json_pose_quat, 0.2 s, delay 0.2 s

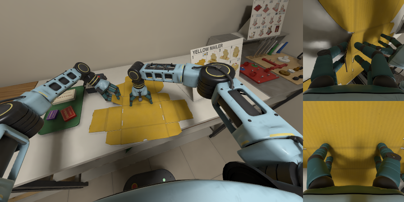R 534 -22 15, 3 0 -100, 3 100 0, 111, tips 18 -63 131, 19 63 131, -19 63 131, -19 -63 131. L 575 119 40, -18 -61 -77, -2 -78 62, 12, tips 19 9 131, 19 -19 131, -19 -21 131, -19 10 131. Base. Head -10 50. Camera 127 -13 502, 63 -12 -77, -18 -98 0
{"right": {"position": [0.534, -0.022, 0.015], "rotation": [0.014, 0.017, 1.000, -0.001], "gripper": 0.111, "thumb": [0.018, -0.063, 0.131], "index": [0.019, 0.063, 0.131], "middle": [-0.019, 0.063, 0.131], "ring": [-0.019, -0.063, 0.131]}, "left": {"position": [0.575, 0.119, 0.040], "rotation": [0.326, 0.941, -0.040, -0.079], "gripper": 0.012, "thumb": [0.019, 0.009, 0.131], "index": [0.019, -0.019, 0.131], "middle": [-0.019, -0.021, 0.131], "ring": [-0.019, 0.010, 0.131]}, "base": [0.000, 0.000, 0.000], "head": [-0.182, 0.878]}

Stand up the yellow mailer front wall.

{"right": {"position": [0.534, -0.021, 0.006], "rotation": [0.018, 0.014, 1.000, -0.001], "gripper": 0.096, "thumb": [0.018, -0.056, 0.133], "index": [0.019, 0.059, 0.133], "middle": [-0.019, 0.061, 0.132], "ring": [-0.019, -0.064, 0.131]}, "left": {"position": [0.577, 0.120, 0.036], "rotation": [0.300, 0.950, -0.038, -0.078], "gripper": 0.000, "thumb": [0.019, 0.002, 0.129], "index": [0.019, -0.009, 0.128], "middle": [-0.019, -0.011, 0.128], "ring": [-0.019, 0.000, 0.128]}}
